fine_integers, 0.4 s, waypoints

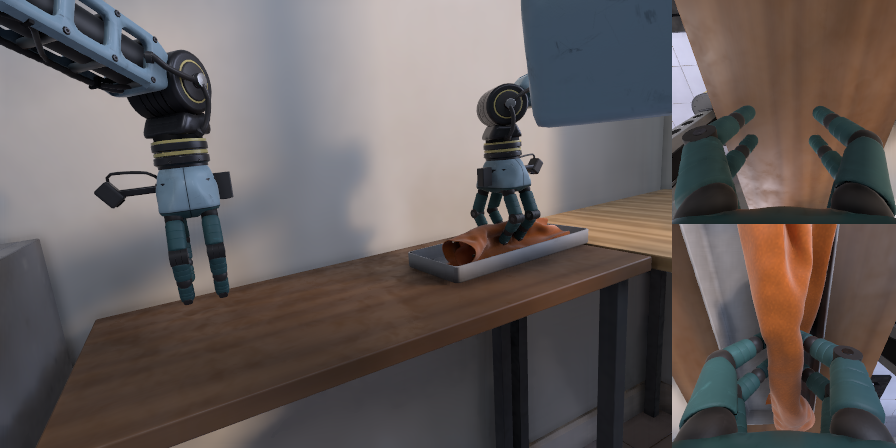R 408 -260 43, 0 0 -100, -99 10 0, 15, tips 18 -17 131, 19 15 130, -19 15 130, -19 -18 131. L 448 250 86, 0 0 -100, 98 -19 0, 59, tips 19 38 131, 19 -38 131, -19 -38 132, -19 38 132. Base. Camera -17 326 216, 85 -49 -18, -51 -85 -11
40773,-25952,4339,-21026,23342,16,1509,1850,-1671,13058,1857,1458,12994,-1857,1460,13021,-1857,-1767,13082,44772,25048,8628,24194,20018,-17,5922,1863,3765,13120,1857,-3777,13115,-1857,-3830,13158,-1857,3751,13166,0,0,0

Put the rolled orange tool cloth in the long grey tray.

43115,-26091,4126,-21023,23336,17,97,1850,-1408,12976,1857,1210,12928,-1857,1121,12853,-1857,-1297,12924,44780,25143,8562,24186,20011,-33,5927,1863,3782,13121,1857,-3774,13097,-1857,-3886,13155,-1857,3846,13163,-10,-18,-5
